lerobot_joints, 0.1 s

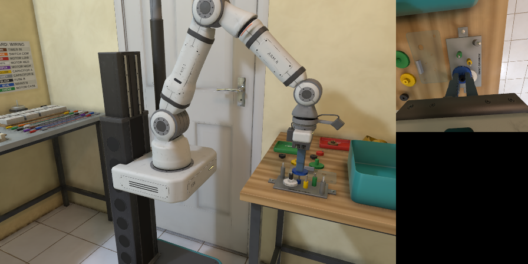R joints -1 19 115 0 46 0, 515 6 884, -1 0 -100, 1 -100 0, 13. Torso joints 405. Base. Camera 593 -821 1236, -44 85 -29, 89 45 -2
{"j1.pos": -0.7, "j2.pos": 19.2, "j3.pos": 115.4, "j4.pos": 0.2, "j5.pos": 45.9, "j6.pos": -0.3, "grip.pos": 12, "t1.pos": 404.6, "forward.pos": 0.0, "left.pos": 0.0, "turn_left.pos": 0.0}

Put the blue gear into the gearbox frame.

{"j1.pos": -0.7, "j2.pos": 19.5, "j3.pos": 115.6, "j4.pos": 0.2, "j5.pos": 45.3, "j6.pos": -0.3, "grip.pos": 0, "t1.pos": 404.6, "forward.pos": -0.1, "left.pos": 0.0, "turn_left.pos": 0.0}
